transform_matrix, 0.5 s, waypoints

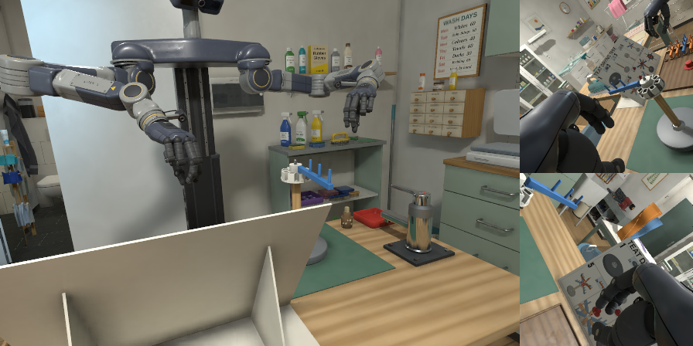R 522 -117 249, 28 4 -96, 80 55 25, 16, tips 15 31 124, 23 62 126, 6 63 126, -10 40 66, -22 39 60. L 443 376 322, 22 -27 -94, -60 72 -35, 40, tips 15 -19 125, 24 -74 125, 6 -74 125, -10 -40 66, -21 -39 59. Base. Camera 1178 -178 402, -92 32 -23, 34 94 -5
right matrix: -0.537 0.797 0.275 0.522 0.835 0.549 0.039 -0.117 -0.120 0.251 -0.961 0.249; gripper: 0.016; thumb: 0.015 0.031 0.124; index: 0.023 0.062 0.126; middle: 0.006 0.063 0.126; ring: -0.010 0.040 0.066; little: -0.022 0.039 0.060
left matrix: -0.768 -0.601 0.219 0.443 -0.640 0.720 -0.270 0.376 0.004 -0.347 -0.938 0.322; gripper: 0.040; thumb: 0.015 -0.019 0.125; index: 0.024 -0.074 0.125; middle: 0.006 -0.074 0.125; ring: -0.010 -0.040 0.066; little: -0.021 -0.039 0.059
base: 0.000 0.000 0.000

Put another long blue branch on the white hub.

right matrix: -0.121 0.987 0.104 0.532 0.986 0.132 -0.102 -0.265 -0.115 0.090 -0.989 0.133; gripper: 0.017; little: -0.021 0.039 0.060
left matrix: -0.769 -0.601 0.219 0.444 -0.640 0.719 -0.270 0.375 0.005 -0.348 -0.938 0.322; gripper: 0.039; middle: 0.006 -0.074 0.126
